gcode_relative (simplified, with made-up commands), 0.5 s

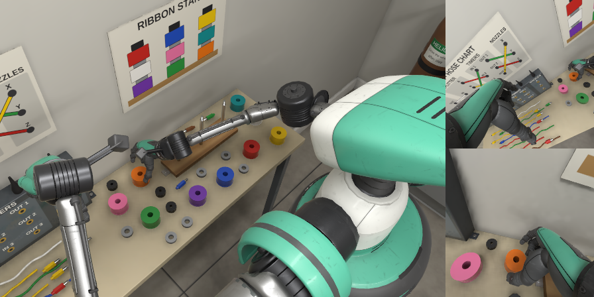R 574 136 64, 6 37 -93, 98 -20 -1, 48, tips 15 4 124, 15 89 125, 6 44 74, -10 40 66, -21 39 60. L 403 395 422, 0 0 -100, -100 0 0, 72, tips 15 12 123, 15 -105 124, 6 -44 74, -10 -40 66, -22 -39 59. Base. Camera -37 484 1081, 39 -46 -80, -71 -70 7

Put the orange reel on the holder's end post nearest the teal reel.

T1 G91 G1 X0.5 Y-0.8 Z-28.5 A0.0 B0.0 C0.0 S40.1
T1 M100 (thumb) 0.2 4.8 0.0
T1 M100 (index) 0.0 -4.4 0.2
T1 M100 (middle) 0.0 -0.5 -0.3
T1 M100 (ring) -0.4 -0.1 0.3
T1 M100 (little) 0.5 -0.1 0.1
T2 G91 G1 X0.0 Y0.0 Z0.0 A0.0 B0.0 C0.0 S71.7
